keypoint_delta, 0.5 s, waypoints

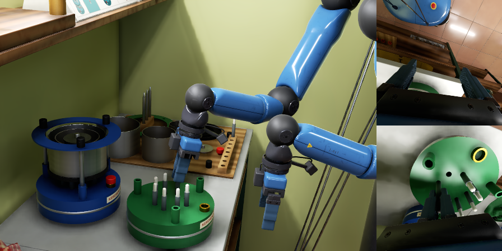R 3 588 1144, -20 98 -5, 23 0 -97, 12. L 226 619 1022, -6 100 0, -8 0 -100, 94. Base. Camera 719, 2 36 93, 100 -5 0

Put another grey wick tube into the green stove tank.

R500512500502501489497501511 L500500500 B500500500
